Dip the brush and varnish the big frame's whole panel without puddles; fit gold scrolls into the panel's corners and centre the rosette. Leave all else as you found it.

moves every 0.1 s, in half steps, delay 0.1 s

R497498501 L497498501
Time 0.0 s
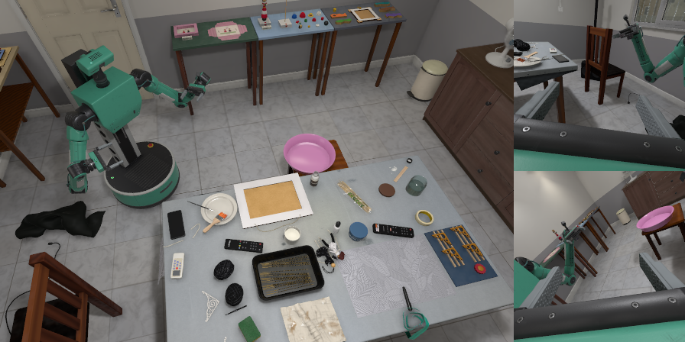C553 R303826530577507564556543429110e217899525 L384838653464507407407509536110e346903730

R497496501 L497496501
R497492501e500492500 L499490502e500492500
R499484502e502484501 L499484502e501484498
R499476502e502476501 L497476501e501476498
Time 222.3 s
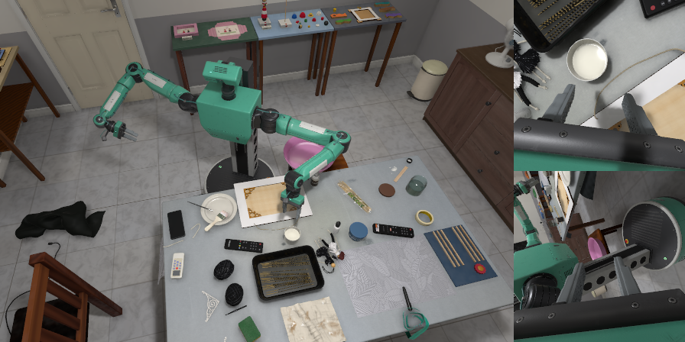C553 R315843572586547482454588509042e311789659 L545853443500593462417521551068e607808532

L610498457484464505500
L610498457484464505500
L610496457484466505500
L610496457482466504500
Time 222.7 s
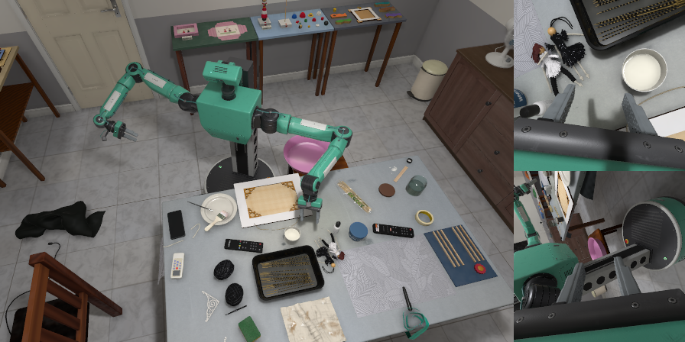C553 R315843572586547482454588509042e311789659 L568853434507588453406522526068e610808540

L610496457482466504500
L609496459484466505500
L611496460484466505500
Re498500499 L609498459484464505500e501508498
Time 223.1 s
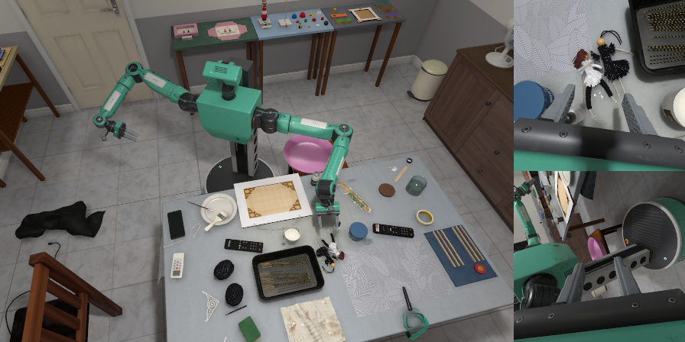C553 R315843572586547482454588509042e311789659 L591853425516582446402519500068e611808543

L609498459484464505500
L607496458482466504500
L608498461484466505500
L609496459484466505500
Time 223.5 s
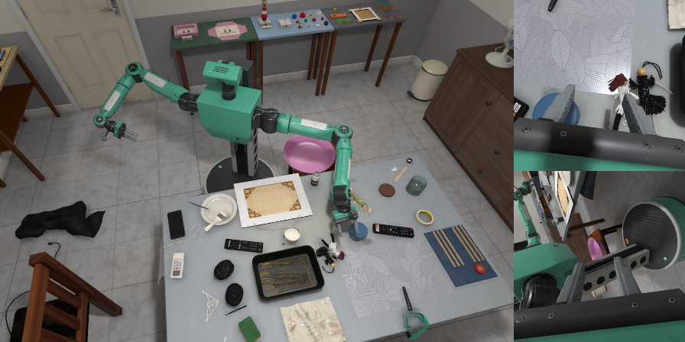C553 R315843572586547482454588509042e311789659 L614853416527577442405514473068e610809540

L607496458484466505500
L607498458484464505500
L605496460484466505500
L600496462484468505500
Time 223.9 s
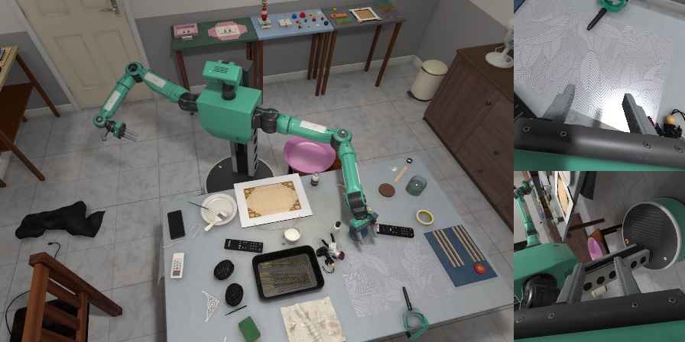C553 R315843572586547482454588510042e311789659 L637852408539572442414506450068e607809532

L580496470486474504500
L553498480491482501500
L524498491496490501500
hold
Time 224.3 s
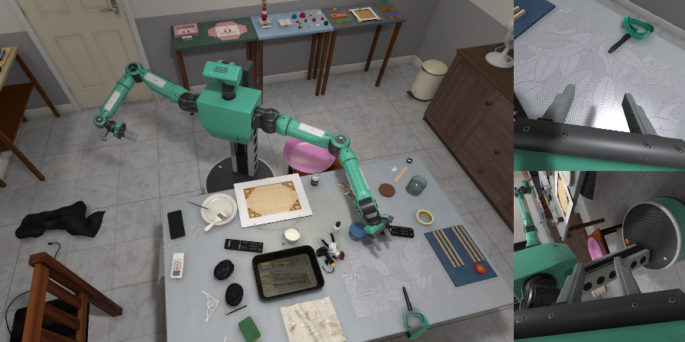C553 R315843572586547482454588510042e311789659 L650852403545569443422500438068e603809525

L499496502
hold
hold
hold
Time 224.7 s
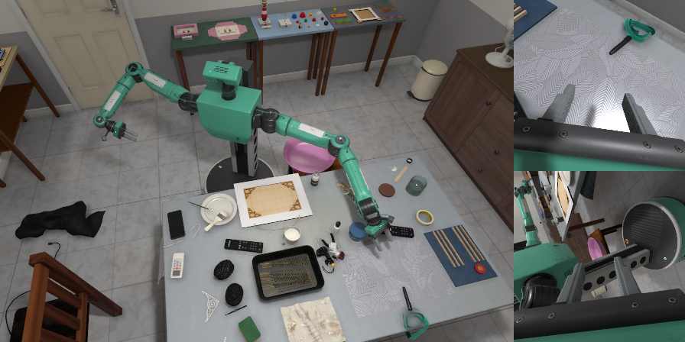C553 R315843572586547482454588509042e311789659 L650852403546568443422500438068e603809525

L498498499
hold
L497498501
hold
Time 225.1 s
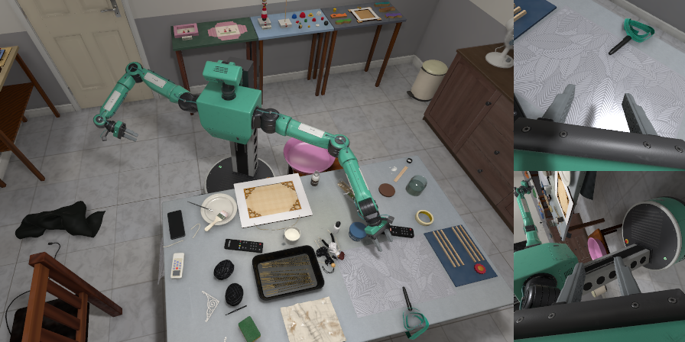C553 R315843572586547482454588510042e311789659 L649852403546568443422500438068e603810524

hold
hold
B502502502
B510507508
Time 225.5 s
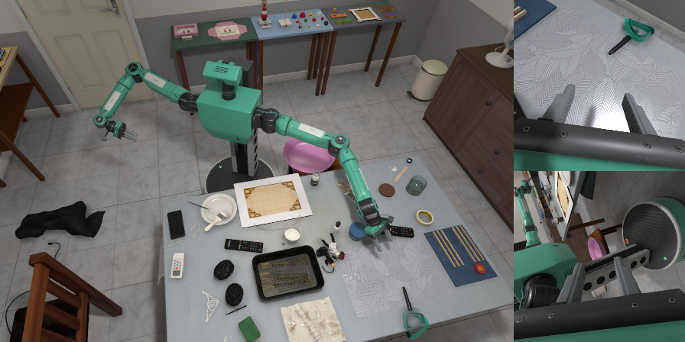C553 R315843571586547482454588509042e311789659 L649852403546568443422500437068e604810524

B520514516
B530522524
B539528532
B546534538
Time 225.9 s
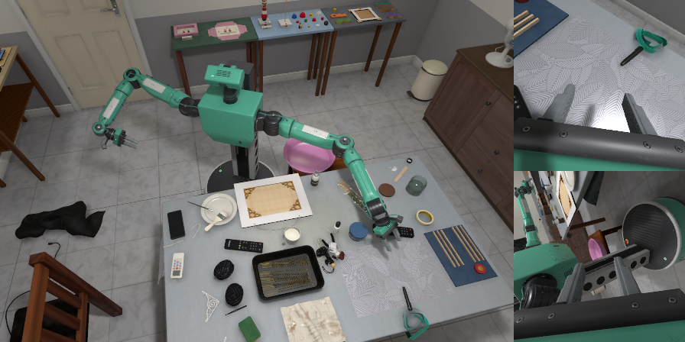C553 R322843549587547487454588506042e312789636 L666852403549568446426500433068e613810520

B550538542
B552540544
B553540545
B552539544
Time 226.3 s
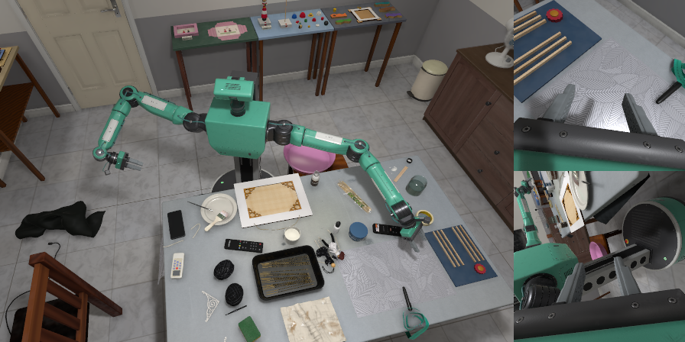C553 R340843506588547499453588501042e319789591 L700852404556568453435500424068e632810515

B548536540
B542531535
B534525529
B525519522
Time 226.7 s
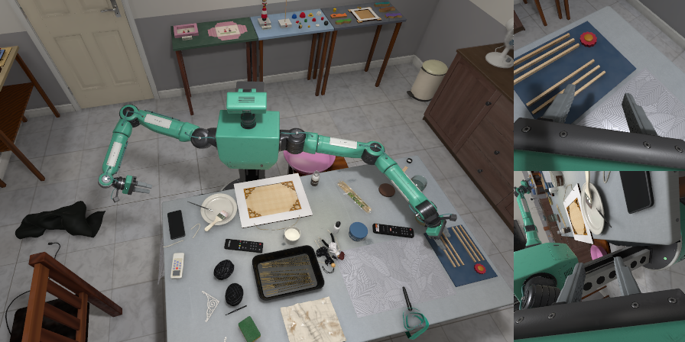C553 R359842473588547508453588496042e329789556 L728853409560569459444500417068e648809513

B515511513
hold
hold
hold
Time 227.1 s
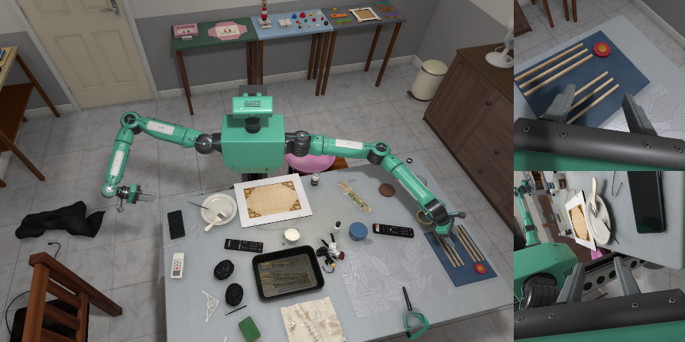C553 R363842466588547510453588494042e331789548 L733852411561568460445500416068e652809513

hold
hold
hold
hold
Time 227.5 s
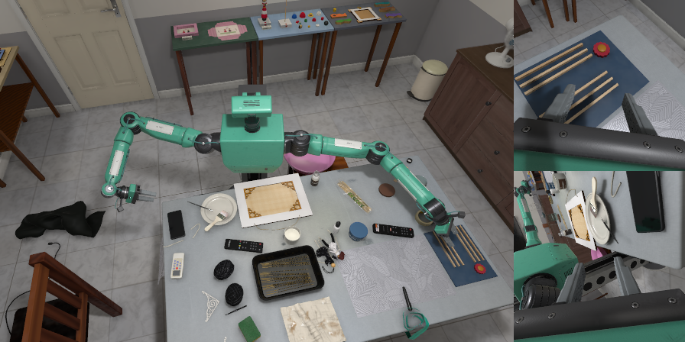C553 R363843466588547510453588495042e331789548 L733853411561568460445500416068e651810512

hold
B502502500
B509508501
B519519503
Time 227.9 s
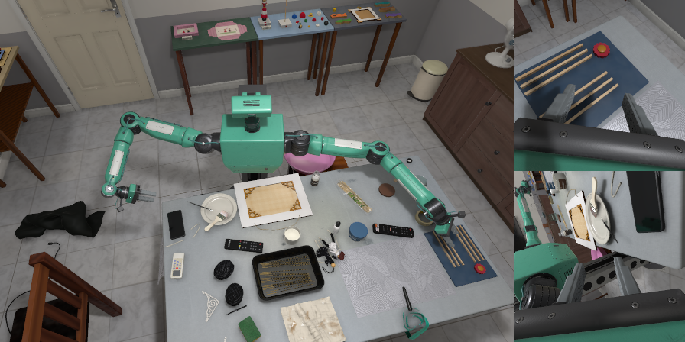C553 R363843465588547510453588494042e332789547 L734851410561568460446500416068e653810511

L503506497 B530529504
B538537505
B542540506
B541540506
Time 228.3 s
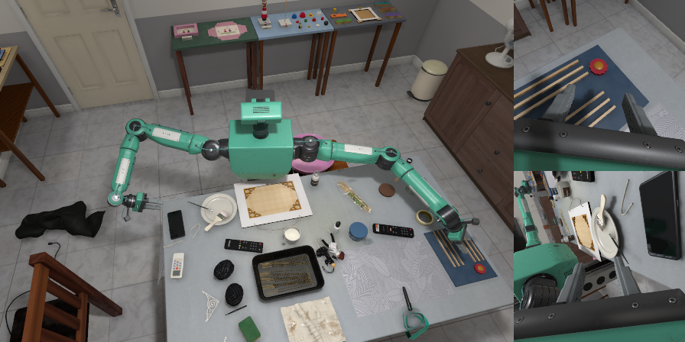C553 R379843448588547511453588494042e346789530 L750853399562568461447500415068e667810498

B536535505
B528527504
B518517502
hold
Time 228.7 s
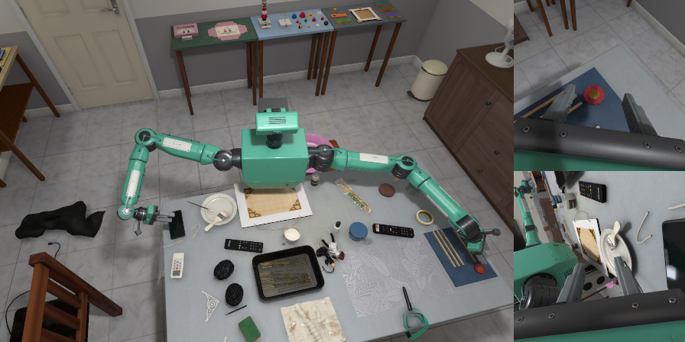C553 R393842435587547512453588493042e359789516 L765853389562569462448500415068e680809489

hold
hold
hold
hold
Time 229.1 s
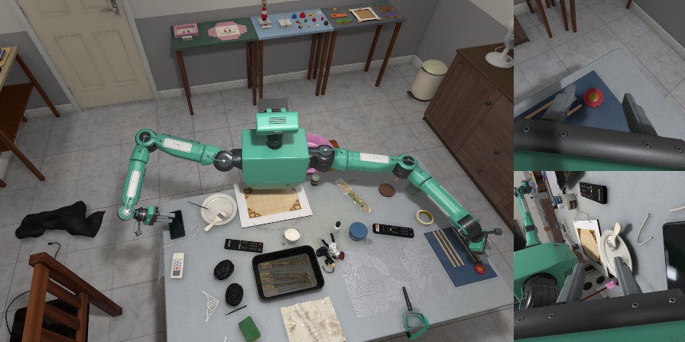C553 R392843435587547512454588493042e359789516 L764852390562568462448500415068e680809488

hold
hold
hold
L502508501500500500493
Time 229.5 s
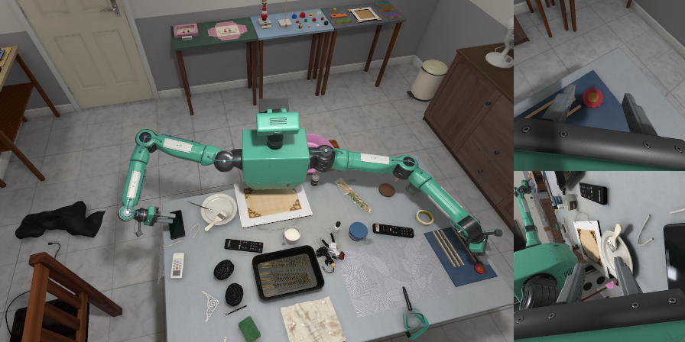C553 R392842435587547512453588493042e359789516 L764852389562568462448500415068e680810488

L507524498
L513544494501502503500
L515560493503504503500
L518568491503504503500
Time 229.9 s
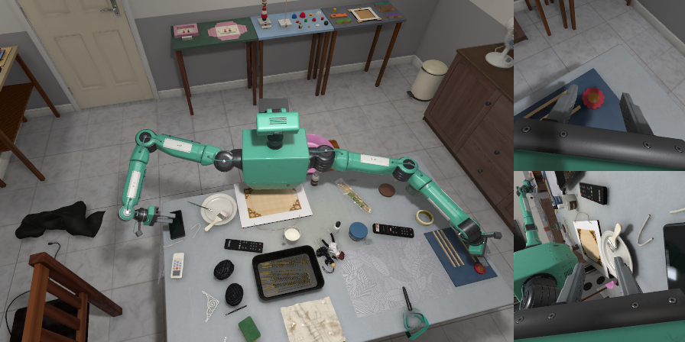C553 R392843435587547512453588493042e359789516 L766861388561570462447500415061e679811483

L520570492501504503500
L520568492501504504500
L517564493
L512550496501502503500
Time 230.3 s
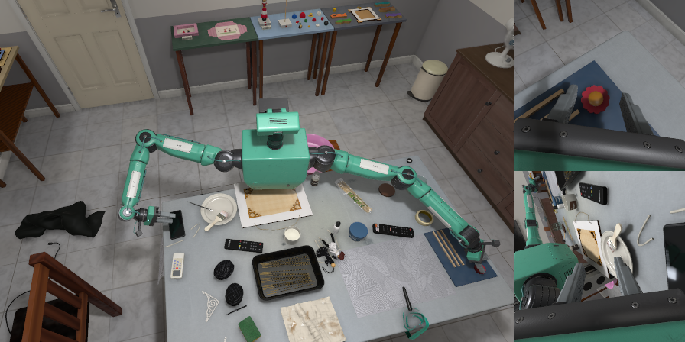C553 R392842435587547512453588493042e359789516 L771876386558571461444500417061e676817473

L507536498
L504520499
L501512498
hold
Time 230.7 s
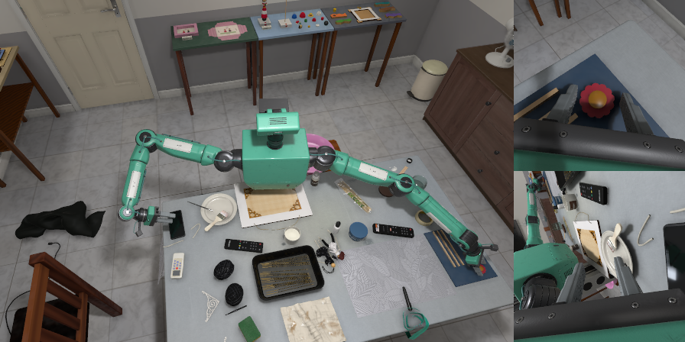C553 R392843435587547512453588493042e359789516 L772881385557572461444500417061e674821468

hold
hold
L499498502500500500483
hold
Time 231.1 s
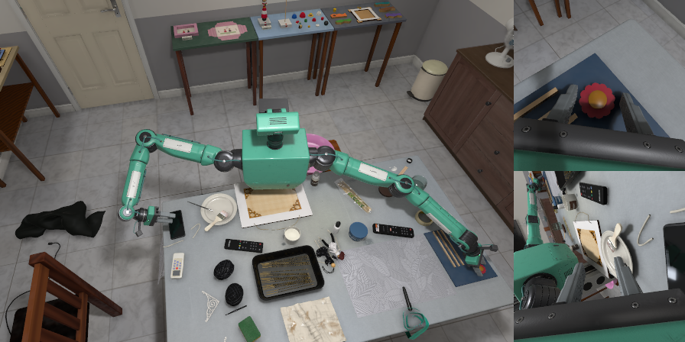C553 R392842435587547512453588493042e359789516 L772882385557572461444500417050e674821468

hold
hold
hold
hold
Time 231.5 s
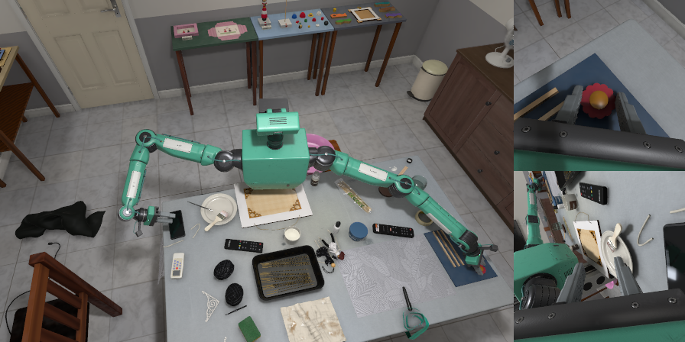C553 R392843435587547512453588493042e359789516 L772882385557572461444500417047e674821467

hold
hold
L499498504
hold
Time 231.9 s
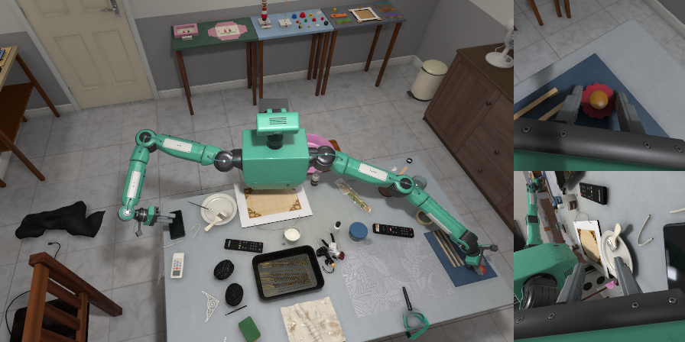C553 R392843435587547512453588493042e359789516 L772882385557572461444500417047e674821468

hold
hold
L499486502
L497470503
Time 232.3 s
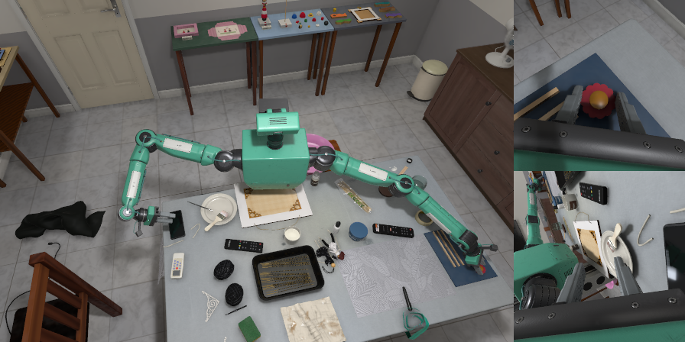C553 R392843435587547512453588493042e359789516 L772881385557572461444500417047e674821468

L489440507500502500500
L479416512498506499500
L470400515498508499500
L463400517500510500500
